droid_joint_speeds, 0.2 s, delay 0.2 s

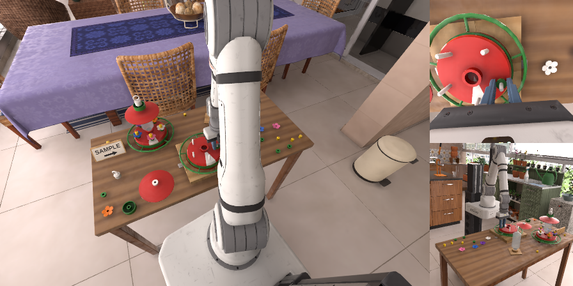R joints 24 26 132 0 22 -18, 413 -157 78, 0 0 -100, -11 -99 0, 22. Torso joints 476. Base. Head -31 52. Camera -12 111 740, 53 -32 -79, -51 -86 0

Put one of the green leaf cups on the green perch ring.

[0.00, -0.01, 0.00, 0.00, 0.01, 0.00, 0.67, 0.000, 0.000, 0.000, 0.00, 0.00, 0.00]
